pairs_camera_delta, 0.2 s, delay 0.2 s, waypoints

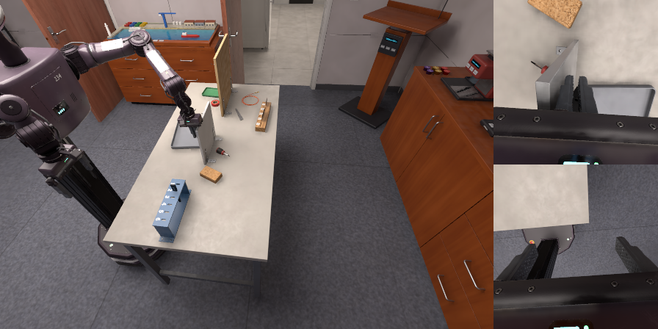R -577 54 808, 3 66 75, -13 75 -65, 110. L -265 -153 1233, 15 67 72, -98 0 20, 7. Base. Camera 1006, -4 -67 -75

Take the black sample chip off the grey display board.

R: position x=-4 y=-2 z=+0 rotation rx=-0.1 ry=+0.2 rz=-0.1 | L: position x=-1 y=+3 z=+7 rotation rx=+0.3 ry=+0.4 rz=-0.6 grip=+2 | base forward=+0 left=+0 turn_left=+0.0
